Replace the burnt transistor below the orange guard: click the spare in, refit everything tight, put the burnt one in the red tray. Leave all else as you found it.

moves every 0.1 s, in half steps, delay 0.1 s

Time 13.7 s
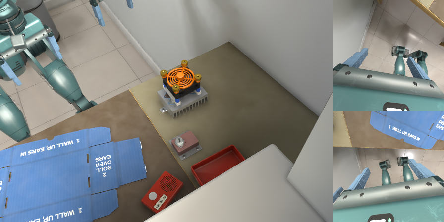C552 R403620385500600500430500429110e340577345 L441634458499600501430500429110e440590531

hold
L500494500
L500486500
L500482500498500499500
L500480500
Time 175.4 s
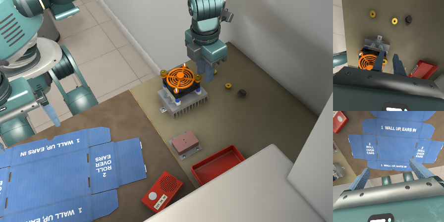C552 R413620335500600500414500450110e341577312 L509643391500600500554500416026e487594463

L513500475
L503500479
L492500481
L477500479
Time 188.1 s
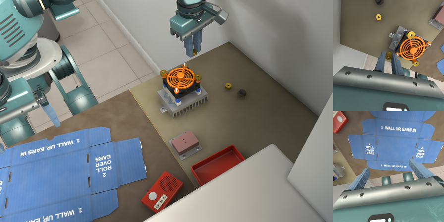C552 R413620334500600500414500450110e341577312 L500637409500600500431500428018e479591481

L474502485499418502500
L488500493499416502500
L497500498499412502500
L500500500500412500500
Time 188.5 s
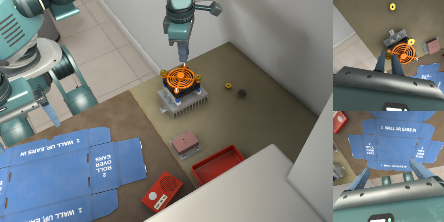C552 R413620334500600500414500450110e341577312 L495637406500600500488500401018e480591479

L500500500500412500500
L500500500500412500500
L500500500499410502500
L501500498499412502500
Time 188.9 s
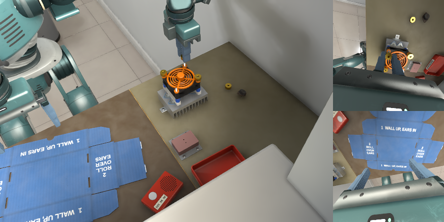C552 R413620334500600500414500450110e341577312 L495637406500600500553500415018e480591479

L500500500500412500500
L500500500500414500500
L500500500500418500500
L500500500500450500500
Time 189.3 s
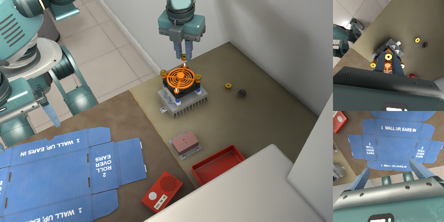C552 R413620334500600500414500450110e341577312 L495638406500600500594500466018e480591479

L500500500500482500500
hold
hold
L500506500
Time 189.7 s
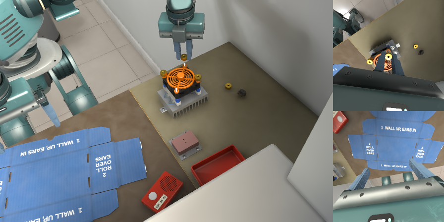C552 R413620334500600500414500450110e341577312 L495638406500600500598500481018e480591479

L500512500
L500516500
L500516500
L500516500
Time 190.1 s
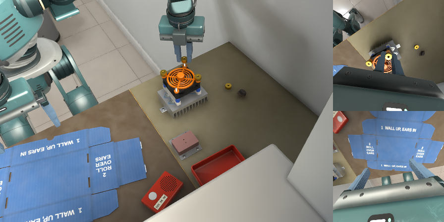C552 R413620334500600500414500450110e341577312 L495640406500600500598500481018e480591479

L500514500500508500500
L502508501500546500500
L502502501500586500500
L502500501500602500500
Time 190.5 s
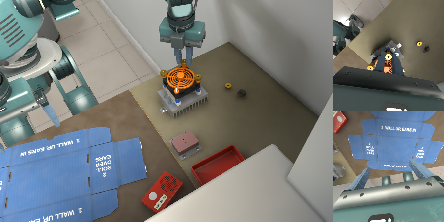C552 R413620334500600500414500450110e341577312 L495643406500600500590500457018e480591479

L502500501501598498500
L502500501499562497500
hold
L502500501500502500500
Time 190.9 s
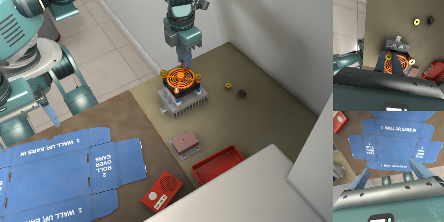C552 R413620334500600500414500450110e341577312 L495643406500600500553500415018e480590479

hold
hold
L502502501
L502504501
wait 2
L499502502500500500510
L495502501500500500507
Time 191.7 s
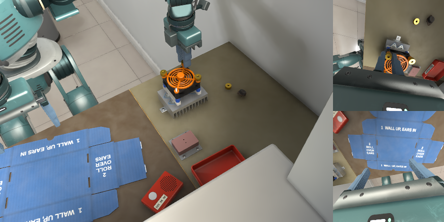C552 R413620334500600500414500450110e341577312 L495643406500600500552500415020e480590479

L491500499
L489498498
L489498498
L490500497
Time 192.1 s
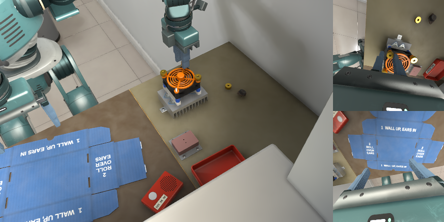C552 R413620334500600500414500450110e341577312 L493643406500600500552500415026e480590480

L488500497
L483500501
L483500509
L482502517
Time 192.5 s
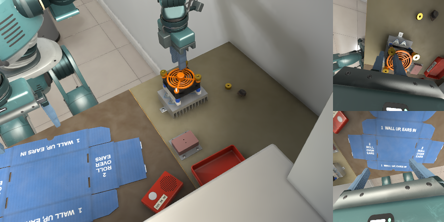C552 R413620334500600500414500450110e341577312 L491643405500600499552499415026e480590479

L488502523
L493500524
L500500519
L508500519
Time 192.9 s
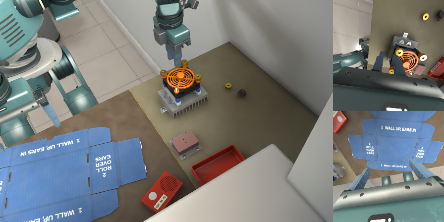C552 R413620334500600500414500450110e341577312 L488643409500600499552500415025e478588483

L526500523
L539500524501498498500
L536500514
L524500503
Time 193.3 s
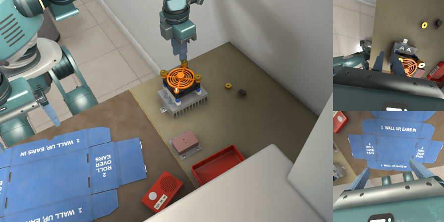C552 R413620335500600500414500450110e341577312 L492643414499600500552501415025e475587486

L520500491
L518500483
L513500478
L508500479
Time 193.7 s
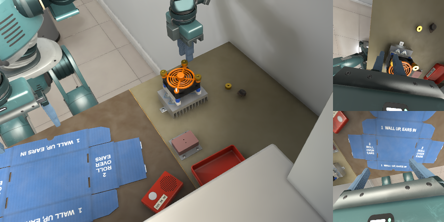C552 R413620335500600500414500450110e341577312 L497643412500600501553501415025e477588484

L501500479
L491500480
L476500478
L462500477
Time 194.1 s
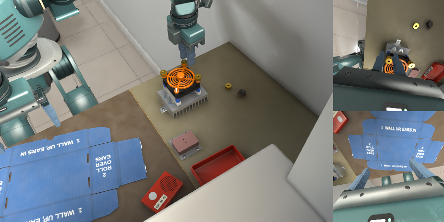C552 R413620334500600500414500450110e341577312 L497643408500600500553500415026e479589481

L467500485
L478500498
L481500508
L482500517
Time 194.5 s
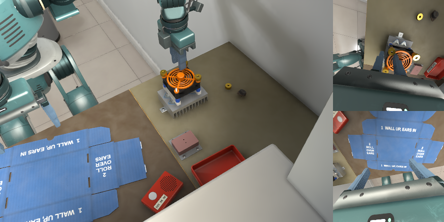C552 R413620334500600500414500450110e341577312 L491643405500600500553499415026e480590479

L488500523
L493500524
L500500519
L509500517
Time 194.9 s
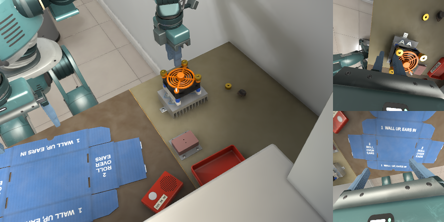C552 R413620334500600500414500450110e341577312 L488643409500600500552500415026e478588483

L526500523e491498511
L539500524e491498511
L538500518e494500506
L529500510
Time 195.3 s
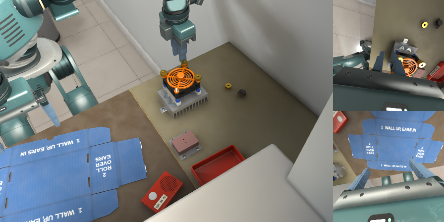C552 R413620335500600500414500450110e341577312 L492643414499600500552501415025e475587486

L525500497
L519500484
L513500478
L508500475
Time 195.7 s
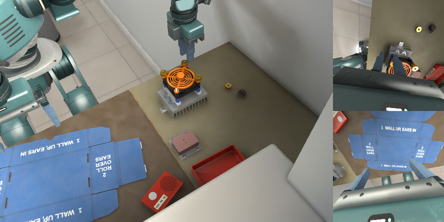C552 R413620334500600500414500450110e341577312 L497643412500600500553500415025e476588485

L500500477
L492500481
L486500485
L485500486
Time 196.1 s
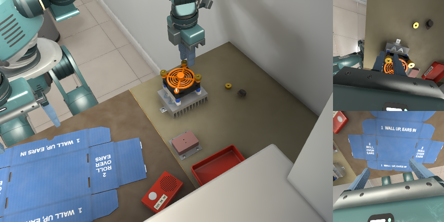C552 R413620334500600500414500450110e341577312 L497643407500600500553500415025e479590480

L491500492
hold
L498500499
hold
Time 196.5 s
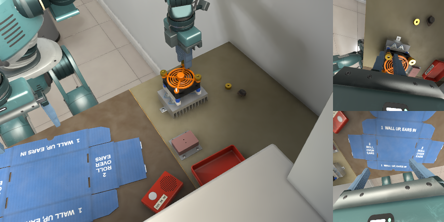C552 R413620334500600500414500450110e341577312 L495643406500600500553500415025e480591479

L500500500500508500483
L500502500500544500500
L501502498500584500500
L500502500500604500500
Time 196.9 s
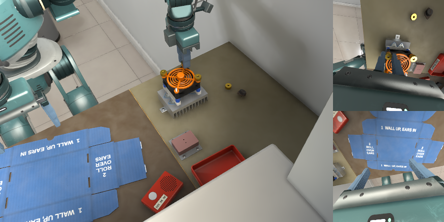C552 R413620334500600500414500450110e341577312 L495643406500600500531500405018e480591479

L500502500501602498500
L500500500501576498500
L500500500500550500500
L500500500500538500500
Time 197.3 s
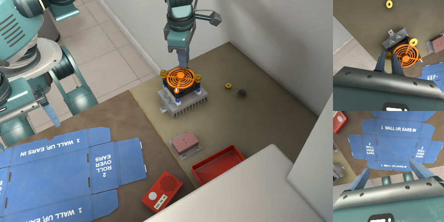C552 R413620334500600500414500450110e341577312 L495643406500600500471500404018e480591479

L500500500500536500500
L500502500501536498500
L500502500501536498500
L500500500500536500500
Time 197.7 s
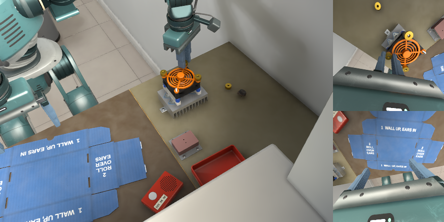C552 R413620334500600500414500450110e341577312 L495643406500600500446500416018e480591479

L500500500500536500500
L500500500500536500500
L500500500500536500500
L500500500501536498500
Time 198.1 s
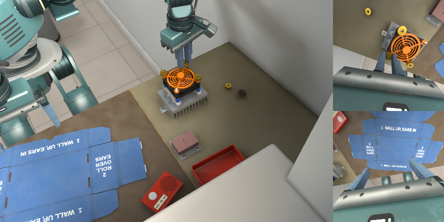C552 R413620334500600500414500450110e341577312 L495643406500600500423500436018e480591479

L500500500501536498500
L500500500500536500500
L500500500500536500500
L500500500500496500500
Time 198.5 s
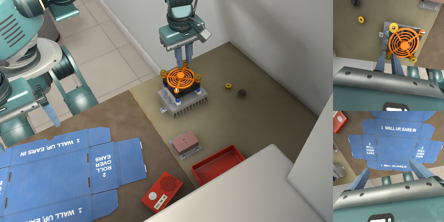C552 R413620334500600500414500450110e341577312 L495643406500600500409500459018e480590479

L500500500500482500500
hold
hold
hold
L500500500500498500510
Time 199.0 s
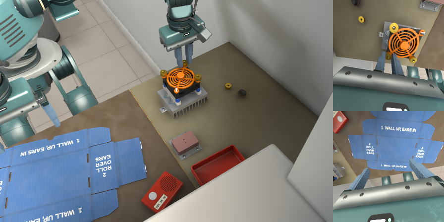C552 R413620334500600500414500450110e341577312 L495643406500600500410500456018e480590479

L500500500500500500508
L500500500500500500500
L500490500
L500478500500498500500
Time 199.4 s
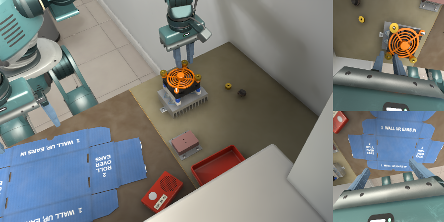C552 R413620334500600500414500450110e341577312 L495643406500600500411500455026e480590479

L514474499500476500500
L534474497500448500500
L561484495499434502500
L588494493499430502500
